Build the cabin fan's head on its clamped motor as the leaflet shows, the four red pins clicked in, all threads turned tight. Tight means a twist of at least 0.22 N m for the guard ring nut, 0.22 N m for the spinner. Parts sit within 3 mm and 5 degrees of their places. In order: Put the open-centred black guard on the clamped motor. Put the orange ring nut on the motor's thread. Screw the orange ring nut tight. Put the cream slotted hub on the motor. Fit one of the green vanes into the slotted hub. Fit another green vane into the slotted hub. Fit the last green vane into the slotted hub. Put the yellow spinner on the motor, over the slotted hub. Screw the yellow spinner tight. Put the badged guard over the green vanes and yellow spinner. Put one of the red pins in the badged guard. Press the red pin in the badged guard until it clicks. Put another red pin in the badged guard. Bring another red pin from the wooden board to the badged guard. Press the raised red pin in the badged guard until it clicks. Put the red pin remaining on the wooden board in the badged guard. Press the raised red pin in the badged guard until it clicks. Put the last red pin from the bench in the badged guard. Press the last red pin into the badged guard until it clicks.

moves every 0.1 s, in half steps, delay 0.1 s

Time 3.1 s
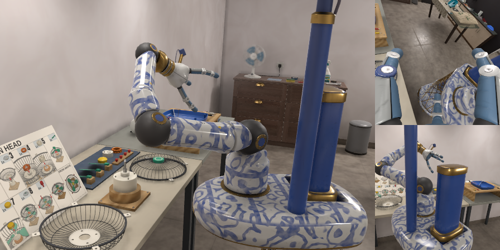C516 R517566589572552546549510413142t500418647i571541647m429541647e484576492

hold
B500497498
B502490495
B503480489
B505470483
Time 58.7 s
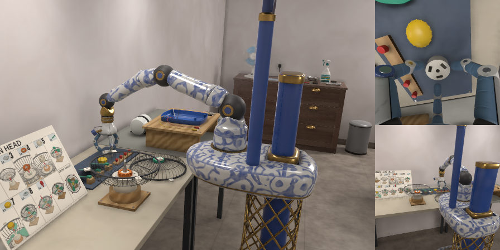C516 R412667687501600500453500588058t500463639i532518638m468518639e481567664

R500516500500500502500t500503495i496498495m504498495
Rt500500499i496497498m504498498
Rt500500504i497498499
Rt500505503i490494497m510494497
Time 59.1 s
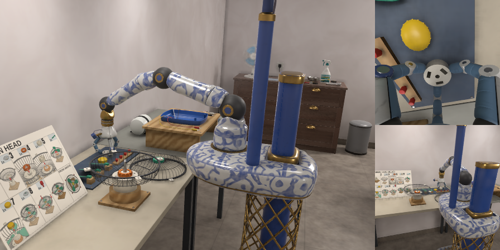C516 R412670687500600500453500588050t500466634i528516633m472516633e480569664

R500496500t500513498i483491492m516491492
R500484500t500515495i482490491m518490491
R500468500t500515494
R500450500
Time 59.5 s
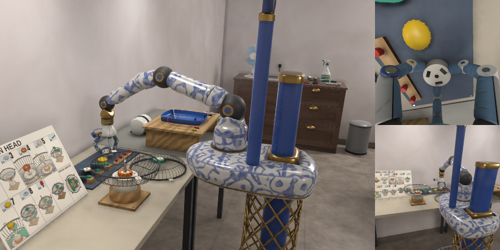C516 R412668687500600500453500588046t500468637i526515633m473514633e480568664

R500444500
R502452500m517491492
R500466500
R500484500
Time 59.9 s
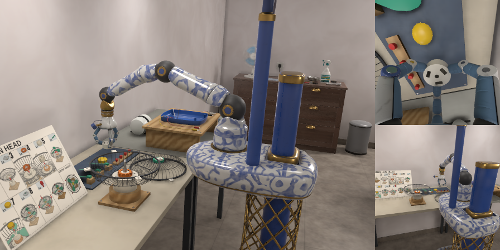C516 R412658687500600500453500588046t500468638i526515633m473514633e482562663

hold
hold
R507480483503498508500t500515493i484491492
R515462463507494520500
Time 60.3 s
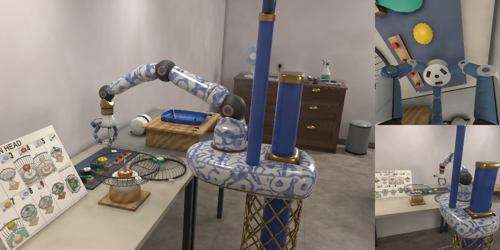C516 R412656686499600500453500588046t500468638i526515633m473514633e483561663

R526450436514488535500
R534452417517482545500
R543452403515476541500
R547452393510472531500
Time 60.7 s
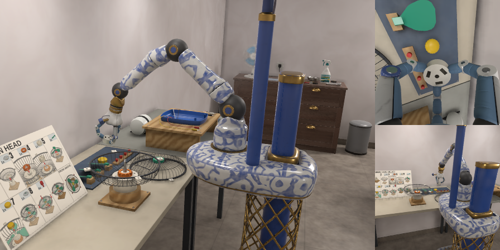C516 R417646672472596509448477582046t500468637i526515633m473515633e494538654

R544454389507472518500
R542458387504472506500t500515492i485490493m516491493
R542460387502470500500
R544462387500470498500
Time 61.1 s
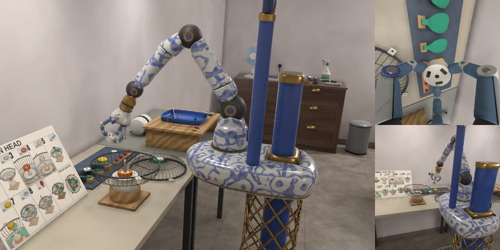C516 R426636648459591507435466568046t500469637i526515633m473515634e507522641

R544464387500470498500
R542468385500470498500
R542470385500470502500
R544472385499470508500
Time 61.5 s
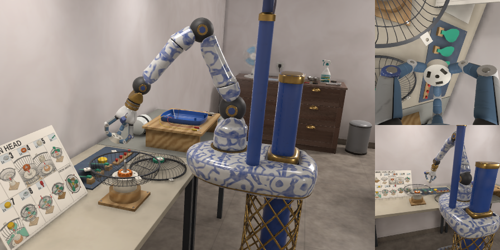C516 R435628624458591498422465552046t500469637i527515633m473515634e518515633

R544474383500470498500
R540476381504470478500
R536484381509472457500t500516492e465514490
R536494381514474443500
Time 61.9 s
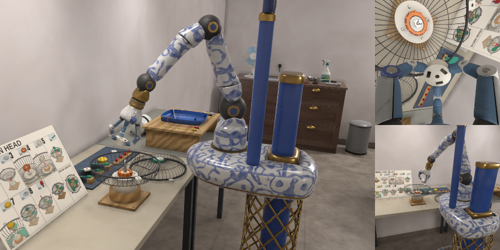C516 R445623598466594492410470533046t500469637i527515633m473515634e525512627

R529510404516480447500
R521528430513488461500
R511532463506494477500
R505526488501498492500
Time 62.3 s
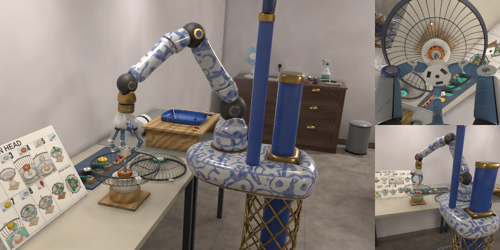C516 R451626580499600500402499519046t500469637i527515634m473515634e510520622

R502516500m515490493
R500506500
R498502500
hold
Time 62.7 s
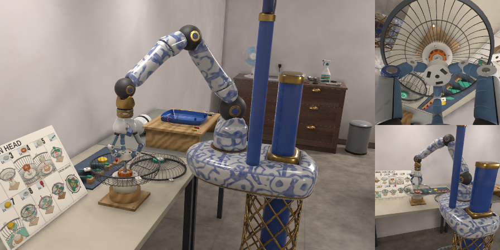C516 R451629580500600500402500519046t500469637i527515634m473515634e506522620

R500500500
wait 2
R500506500
R500514500502500498500i485490494
R500526500
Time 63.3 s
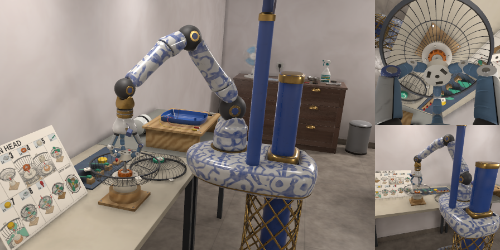C516 R451630580500600500402500519046t500469637i527515634m473515634e506523620

R500534500
R502534500
R500532500
R500522500
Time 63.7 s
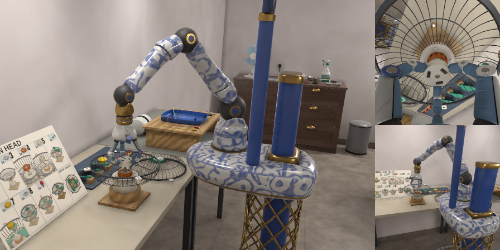C516 R452636580501600501402501519046t500469637i527516634m473515634e502525619

R500514500i485489493m515490494
R500506500
R500502500
hold
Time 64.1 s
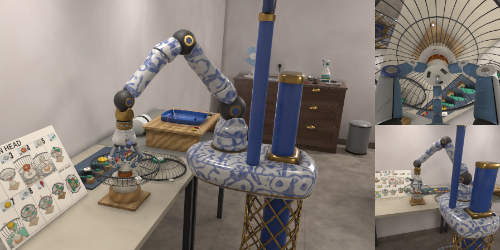C516 R451640580501600501402501519046t500469637i526516635m473515635e501527618

R500502500
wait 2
R500500500t500509496i492494497m508495497
R500498500t500500501i499500500m501500500
R500498500t500499500i500500502m500500502
R500496500t500498499i501500502m499500502
Rt500498499i501500504m499501504
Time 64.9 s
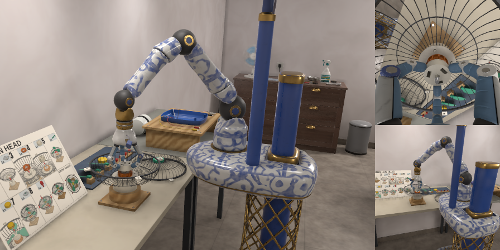C516 R451640580501600501402501519049t500467637i527517635m472516636e501526618

R500496500t500498499i502501504m498501504
R500480500t500494502i507504509m493504509
R500460500t500493505i507504506m494504506
R502450500t500496504i504502502m497502502
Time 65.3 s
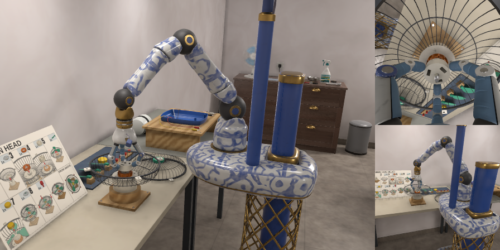C516 R451638579501600501402501519056t500464637i531518641m468518641e502526619

R500448502t500503500i499499496m501500496
R495444512496504506500t500514492i494496489m507497489
R490444525493512517500t500514492i491495489m509495489
R480456554486528531500t500509494i491495492m509495492
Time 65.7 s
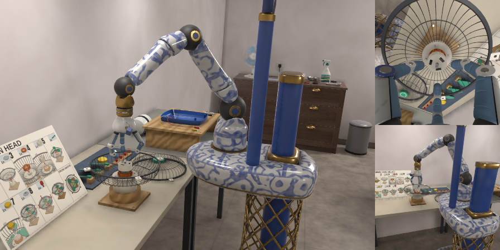C516 R451627580499600500402499520057t500465638i532519640m467519640e508521621

R468476580479546542500t500502498i491495497m509495497
R461494599473556548500i495497499m505497499
R457510603473560546500t500501500i496498500m504497500
R455522605478564530500t500496502i499499500m501499500
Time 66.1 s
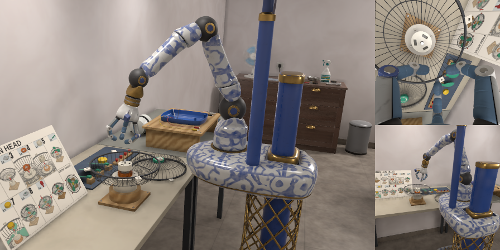C516 R444621595470595491416478549035t500474633i522513633m478513633e523513626

R451532606481566511500t500501498i494496497m506496497
R449542606482568495500t500503500i499499500m501500500
R449550604481568487500t500505498i497498498m504498498
R451560600481568487500t500507497i493496496m507496496
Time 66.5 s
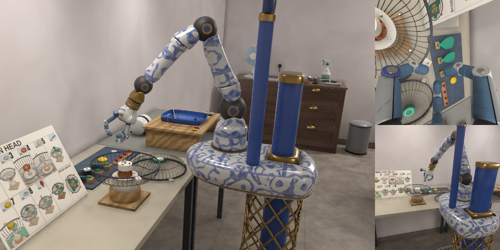C516 R434627618456589496452480586029t500474632i518510631m482510631e519514629

R454570593481566485500t500501500i500500501m500500501
R458578583484566473500i503502502m497502502
R463582571485562459500t500498502e399582521
R471582550487552455500
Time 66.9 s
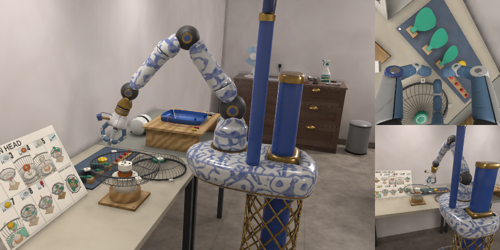C516 R424641638469595502498497600024t500478632i517509631m483510631e502525633

R482576533491540459500
R491558517496524472500
R496538506499510486500m499500500
R498518502500504496500
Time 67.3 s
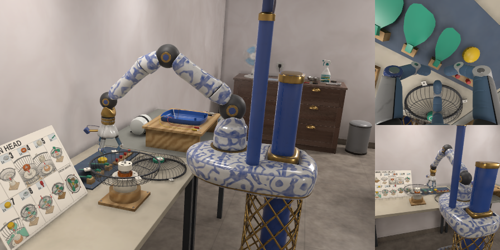C516 R420657646498600500528501596029t500477632i519511632m481511632e485544637

R500508500
R500504500500500500500
hold
hold
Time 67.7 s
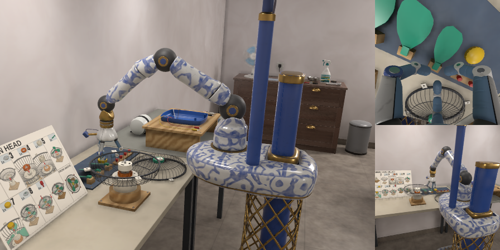C516 R420660646500600500530500595030t500477632i519511632m480511632e483546637

hold
R500520500
R500540500t500503500i498499500m502499500
R500542500t500505500i496498500m504498500
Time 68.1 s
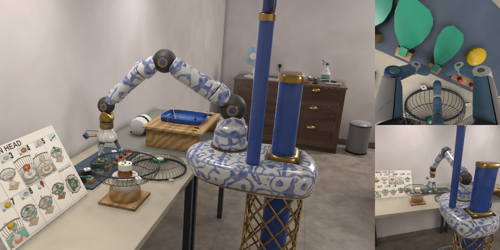C516 R420663646500600500530500595030t500477632i519511632m480511632e482547637

R502528500t500505500m504498500
R502512500t500504500i496498500m504498500
Rt500503500i496498500m504498500
Rt500498500i496497500m504498500
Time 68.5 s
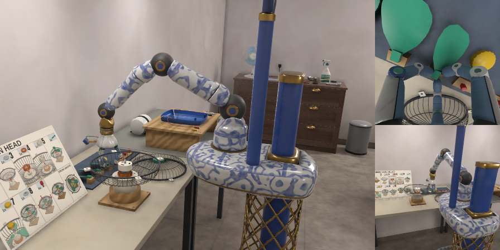C516 R420668646500600500530500595020t500482632i515509632m484509632e480551637

Ri496497500m504498500
Rt500501499i498499499m502499499
Rt500506497i495497496m506497495
R500500498t500509495i491495493m509495492
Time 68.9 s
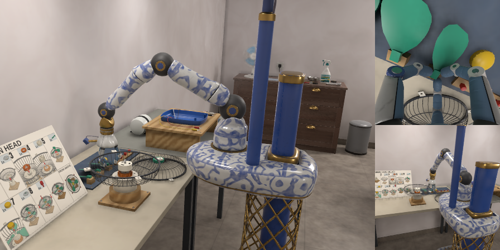C516 R420668646500600500530500595017t500481632i513508632m487508633e480551637

R500492500i491494493m509494493
R500480500t500507496
R500460500m509494493
R500444500
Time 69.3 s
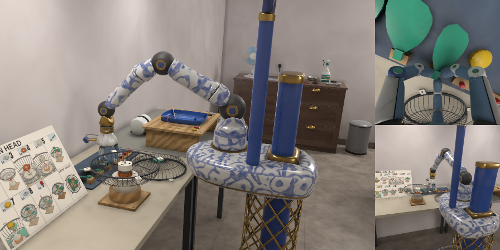C516 R420665646500600500530500595016t500483632i513508632m487508632e481550637

R500444500
R500454502
R500474500
hold
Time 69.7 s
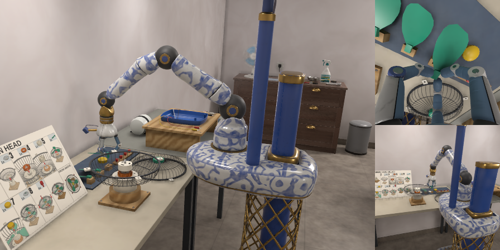C516 R420654646500600500530500595016t500483632i513508632m487508632e484544636

hold
hold
R502474498501490510500
R507450491503476520500
R519434479508450530500
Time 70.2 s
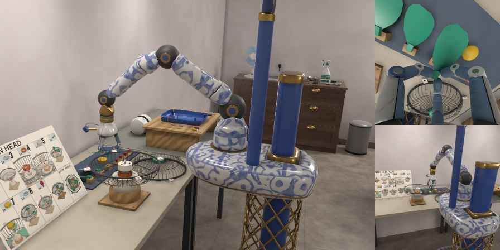C516 R420652646498600500527501596016t500483632i513508632m487508632e486541636

R524432464514428535500
R527436456521416537500
R533444450524412534500
R536450441530410528500
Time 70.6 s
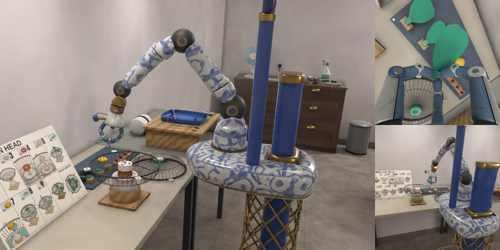C516 R424638639472596503480492598016t500483632i513508632m487508632e502525635

R538452435534408522500
R539456431537406515500
R541460429539404509500i491495493m510495493
R541464425538404505500
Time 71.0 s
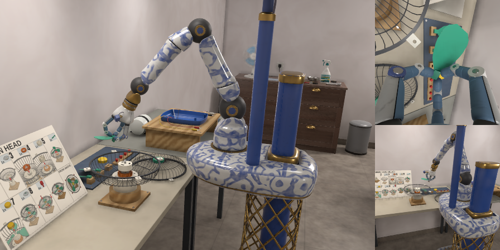C516 R432628626454589499428463558016t500483632i513508632m487508632e518515632

R541468425538404503500
R543474423538404505500
R543480421538404505500
R543486421538406499500e513498511
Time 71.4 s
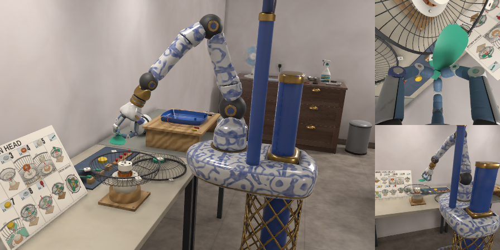C516 R441621609453588492413453485016t500483631i513508632m487508632e528511632

R541492423537406489500e491504517
R535498427535410480500e463514521
R533506430532414472500e435524521
R531518434530416468500e411538518
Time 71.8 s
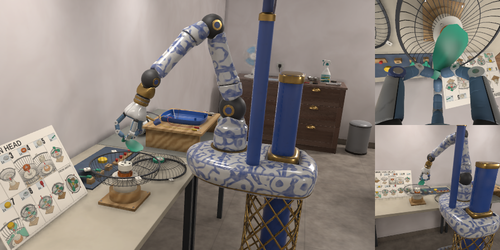C516 R450619593466593489445471422016t500483631i513508632m487508632e527512634

R530530438528418466500
R521544452522436468500
R512552469514458475500
R507542485507480485500
